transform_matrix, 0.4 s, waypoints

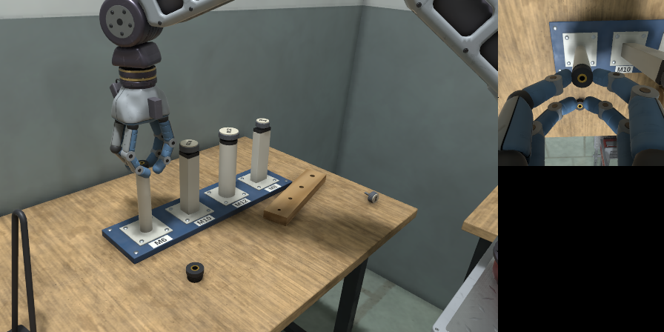R 900 329 927, -2 -2 -100, 0 -100 2, 20, tips 18 -16 147, 18 20 147, -18 10 144, -18 -13 144. Base. Camera 318 695 1261, 60 -67 -44, -72 -69 6
matrix: 1.000 -0.003 -0.022 0.900 -0.003 -1.000 -0.017 0.329 -0.022 0.017 -1.000 0.927; gripper: 0.020; thumb: 0.018 -0.016 0.147; index: 0.018 0.020 0.147; middle: -0.018 0.010 0.144; ring: -0.018 -0.013 0.144
base: 0.000 0.000 0.000

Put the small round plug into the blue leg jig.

matrix: 1.000 -0.003 -0.012 0.900 -0.004 -1.000 -0.010 0.329 -0.011 0.010 -1.000 0.923; gripper: 0.021; thumb: 0.018 -0.017 0.147; index: 0.018 0.021 0.147; middle: -0.018 0.013 0.145; ring: -0.018 -0.016 0.145
